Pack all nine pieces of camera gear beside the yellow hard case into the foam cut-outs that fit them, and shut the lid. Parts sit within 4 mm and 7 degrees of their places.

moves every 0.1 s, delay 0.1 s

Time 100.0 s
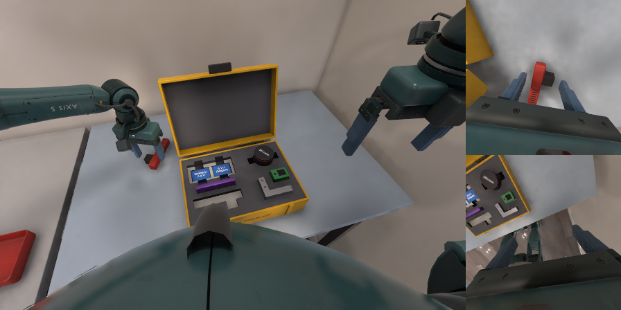C551 R562564304501600500600499508110e627527272 L437621347501600501401501516066e394541291 E495550

L500506500
hold
hold
L500500500500500500466
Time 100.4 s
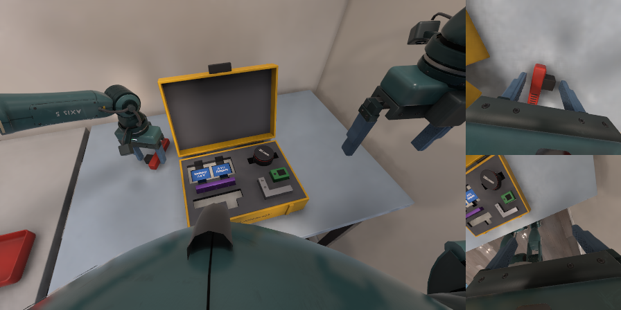C551 R562564304501600500600499508110e627527272 L437624347501600501401501516066e394543291 E495550

hold
hold
hold
hold
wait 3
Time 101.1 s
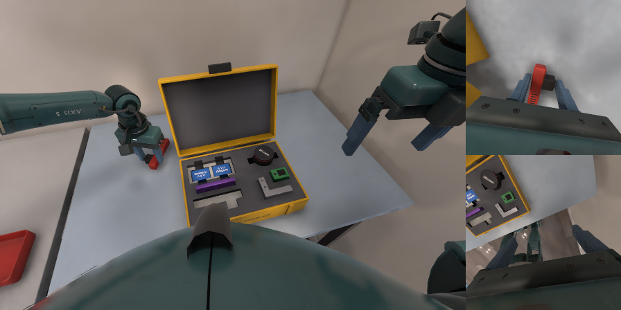C551 R562564304501600500600499508110e627527272 L437624347501600501401501516049e394543291 E495550

hold
hold
L499493500
L499485498
L500474494501498500500
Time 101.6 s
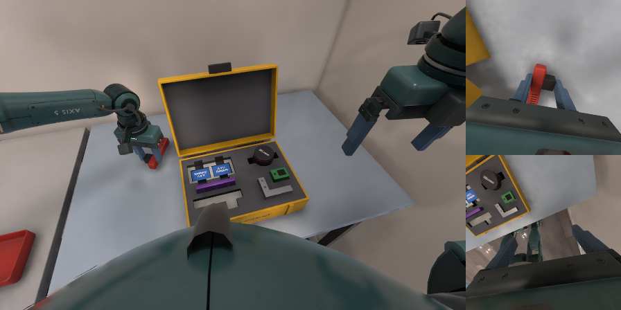C551 R562564304501600500600499508110e627527272 L437623347501600501401501516043e394542291 E495550

L503468488501494500500
L508466483501489500500
L513470479501484500500
L517477479501481500500
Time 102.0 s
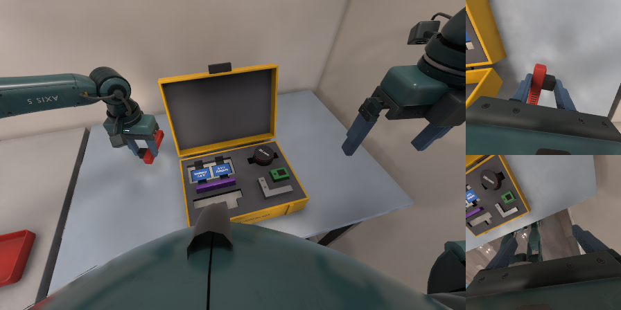C551 R562564304501600500600499508110e627527272 L439611343501600502400501507043e390536287 E495550

L518484480501481500500
L519488483500481500500
L520491484500481500500e504491503
L521493485500480500500
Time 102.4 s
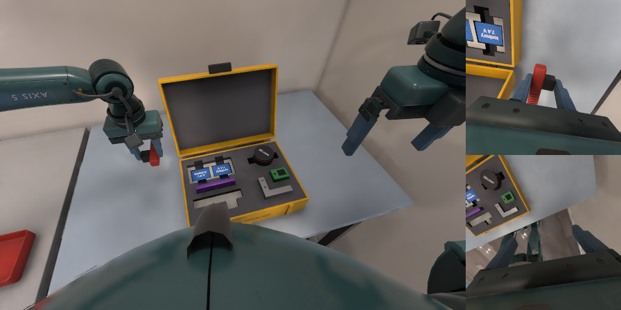C551 R562564304501600500600499508110e627527272 L447603333500600504403501476043e389532286 E495550

L521494486500481500500
R500500500 L521495487499481500500
L521496487499481499500
L521497488500481499500
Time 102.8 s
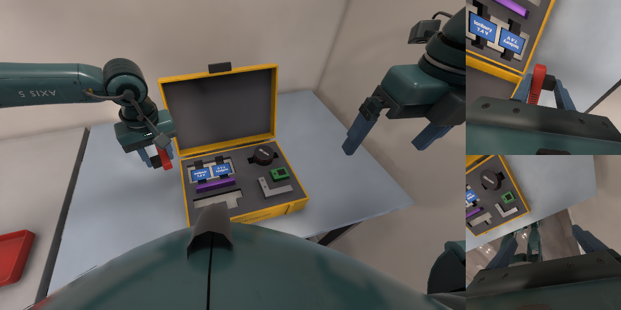C551 R562563304501600500600499508110e627527272 L456600327499600503414500450043e392530289 E495550

L521497488500481500500
L522497489500481500500
L522498489500480500500
L522498488500480499500e514495509
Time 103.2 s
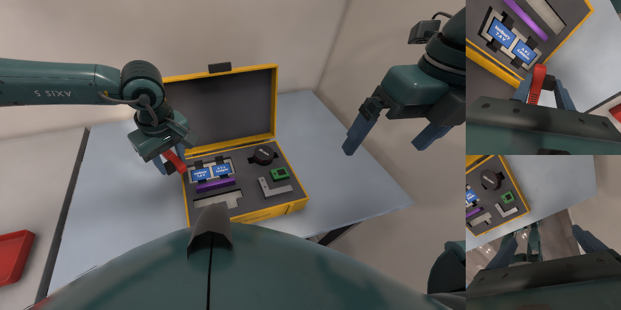C551 R562564304501600500600499508110e627527272 L465599322499600502431501428043e397529293 E495550

L522498488499481499500e515494509
L522498489500481500500
L522498489500481500500
L522498489500481499500
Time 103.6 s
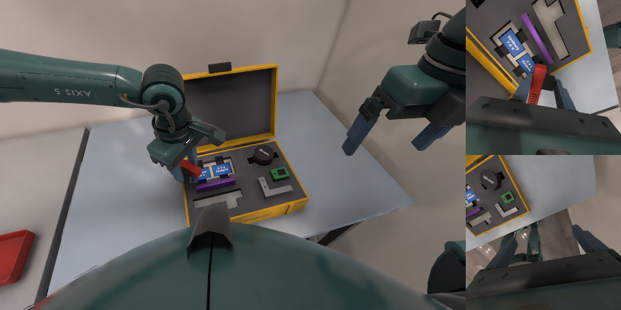C551 R562564304501600500600499508110e627527272 L475599317499600501455501411043e404527297 E495550

L521498489500481499500
L522498490500481499500
L523498490500481500500
L523499490500480500500
